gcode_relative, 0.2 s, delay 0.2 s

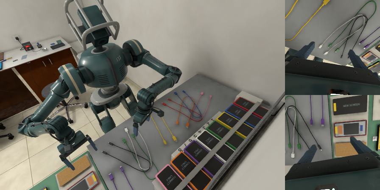R 381 -346 127, 34 6 -94, 15 -99 0, 110. L 427 -33 134, -8 -17 -98, 35 -93 13, 110. Base. Camera 834 -258 766, -63 40 -66, 61 79 -10

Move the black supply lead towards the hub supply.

T2 G91 G1 X-4.4 Y-17.8 Z2.4 A3.6 B-4.2 C-0.4 S110.0
